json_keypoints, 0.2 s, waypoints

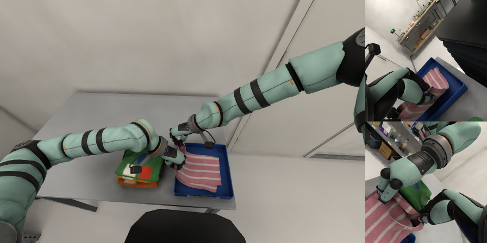R 399 53 136, 1 10 -99, 8 99 10, 0, tips 13 32 106, 17 43 106, 3 40 106. L 311 48 115, 0 0 -100, -2 100 0, 0, tips 13 -30 106, 17 -44 106, 4 -41 106. Base. Camera 124 8 595, 64 6 -77, 8 -100 -1
{"right": {"points": [398.3, 40.4, 255.7, 398.3, 43.0, 135.3, 399.8, 62.8, 137.4], "thumb": [12.7, 32.1, 105.7], "index": [17.3, 42.6, 105.6], "middle": [3.4, 39.6, 106.1]}, "left": {"points": [310.9, 48.1, 235.4, 310.9, 57.9, 115.4, 311.3, 37.9, 115.4], "thumb": [12.9, -30.4, 105.6], "index": [16.8, -44.3, 105.9], "middle": [3.9, -40.7, 106.3]}, "base": [0.0, 0.0, 0.000]}

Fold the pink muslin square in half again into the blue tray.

{"right": {"points": [398.5, 44.5, 256.7, 398.6, 47.5, 136.3, 400.2, 67.3, 138.4], "thumb": [13.7, 43.0, 102.6], "index": [16.7, 35.7, 102.7], "middle": [3.8, 34.9, 103.8]}, "left": {"points": [311.7, 52.1, 235.9, 311.6, 62.3, 115.9, 312.0, 42.3, 115.9], "thumb": [14.5, -49.4, 98.6], "index": [16.5, -33.6, 101.7], "middle": [3.6, -34.5, 102.3]}, "base": [0.0, 0.1, 0.000]}
